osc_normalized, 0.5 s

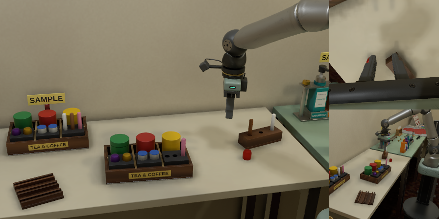R 253 -433 951, 0 0 -100, -33 -94 0, 30. Camera 745 754 1573, -21 -87 -44, -97 23 2

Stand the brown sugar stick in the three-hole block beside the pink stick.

[-0.472, -0.033, 0.018, 0.000, 0.000, 0.000, 0.45]
